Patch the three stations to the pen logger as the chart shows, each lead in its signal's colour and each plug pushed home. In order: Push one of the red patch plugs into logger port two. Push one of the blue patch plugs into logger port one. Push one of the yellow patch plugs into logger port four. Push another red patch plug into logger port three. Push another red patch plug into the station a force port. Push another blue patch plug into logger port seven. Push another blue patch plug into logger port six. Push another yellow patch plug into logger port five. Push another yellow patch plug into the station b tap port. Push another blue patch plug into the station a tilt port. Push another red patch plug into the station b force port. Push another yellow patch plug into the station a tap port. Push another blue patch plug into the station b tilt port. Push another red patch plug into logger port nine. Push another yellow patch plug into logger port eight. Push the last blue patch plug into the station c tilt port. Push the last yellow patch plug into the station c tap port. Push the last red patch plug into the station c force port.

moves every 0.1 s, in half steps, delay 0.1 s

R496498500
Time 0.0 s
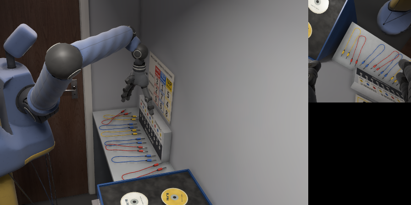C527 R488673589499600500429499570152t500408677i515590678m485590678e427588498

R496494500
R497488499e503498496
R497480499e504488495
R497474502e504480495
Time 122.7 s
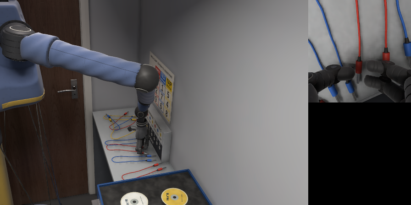C527 R496781643505600498528501596013t500483656i515518658m485517658e494627559

R497522499t500495503i500503502m500503502
hold
R497500502t500503501i500498502m500497501
Rt500505501i500497502m500495500
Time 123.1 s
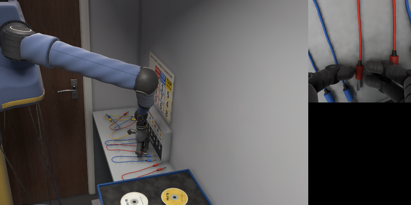C527 R496784643505600498528500596018t500479658i515519658m485519660e494629559

hold
R497496499t500504500i500497501m500495500
R496492497t500498500i500496501m500499500
R497492499t500500499i500499500m500499499
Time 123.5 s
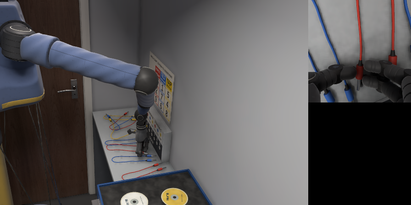C527 R496783643505600498528500596010t500483659i515515660m485515661e494629559

Rt500505497i500497498m500496497
Rt500509496i500495497m500493497
Rt500509496m500493497
R497492502e502494503
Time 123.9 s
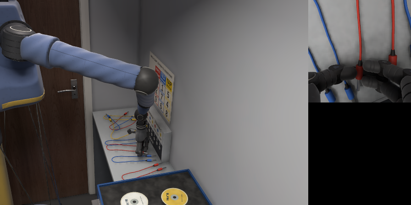C527 R496783643505600498528500596007t500485658i515515659m485514660e494628559

R491472505i500494497m500493497e503482498
R486450508501500502500e503474494
R481434511
R477422513500498504500
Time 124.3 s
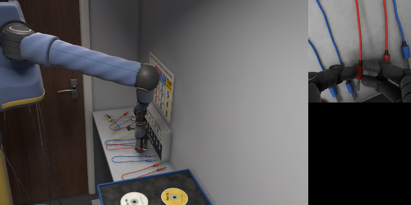C527 R493774644505600499528500596007t500485658i515514659m485514660e495622558

R469410517500494504500e504456491
R462402521500490504500e505446497
R455398527499484503500e506444506
R449392533499480503500e506440510
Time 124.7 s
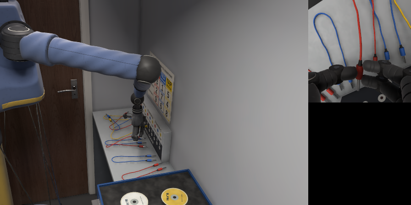C527 R484750649503600500518499598007t500485658i515514659m485514660e496611556

R447394532499480503500e505440513
R448392531497480504500
R450390530498480505500
R456386529498478505500e500436512
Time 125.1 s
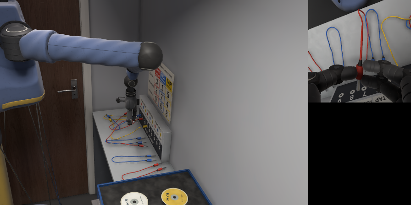C527 R474727655501600501503499600007t500485658i515514659m485514660e497597559

R466384526498478508500e498430508
R475380525499476510500e494428501
R487378518497476511500e491430496
R499376514498474513500e487432493
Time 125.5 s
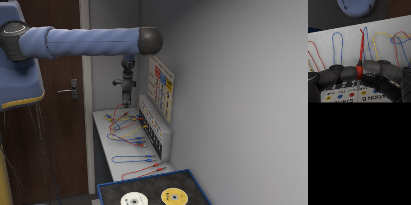C527 R470704659496600500487500599007t500485658i515514659m485514660e495581560

R507378512496474514500e487430489
R512380509496478514500e485434494
R509386509497484511500e485440497
R504396507497488506500e484442500
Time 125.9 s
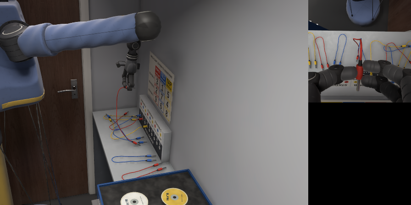C527 R472679660488599497471499596007t500485658i515514659m485514660e492566558

R500406504e476424502
R500414504e469406501
R497428504499500503500e467412502
R497446502e470432500
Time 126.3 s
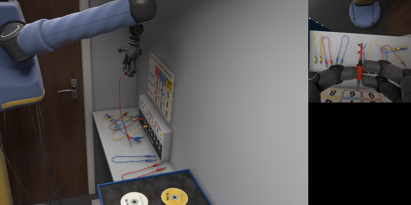C527 R472661661487599496468500595007t500485658i515514659m485513660e485547558

R498470501e483464498
hold
R498498501
hold
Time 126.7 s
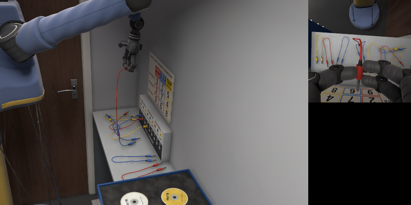C527 R473657660486599496469500595007t500485658i515514659m485513660e483542558

hold
hold
hold
hold
